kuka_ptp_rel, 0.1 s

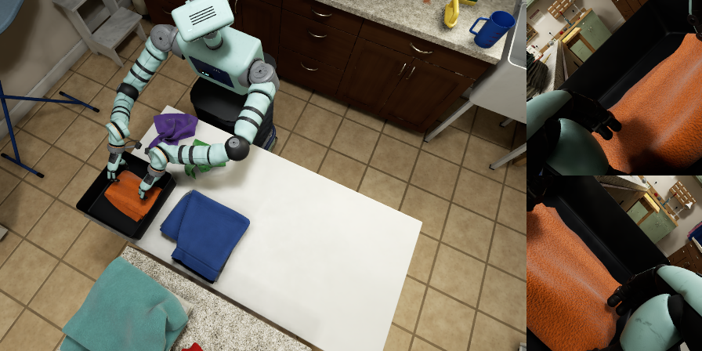R joints 58 33 -25 94 53 -96 67, 656 -154 849, 13 4 -99, 99 4 13, 49, tips 13 8 105, 18 70 105, 3 70 105. L joints 96 34 -81 81 65 -71 102, 660 -7 852, 13 -12 -98, -99 5 -14, 48, tips 13 -9 104, 18 -69 105, 4 -70 105. Torso joints 160. Base. Camera 799 584 2014, -33 -17 -93, -47 88 1

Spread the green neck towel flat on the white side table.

R: PTP_REL {A1 0.68, A2 0.75, A3 -0.38, A4 0.48, A5 1.36, A6 -0.92, A7 0.96}
R: GRIP(48.3)
L: PTP_REL {A1 0.65, A2 0.18, A3 0.23, A4 0.08, A5 1.31, A6 -0.68, A7 -0.41}
L: GRIP(48.5)
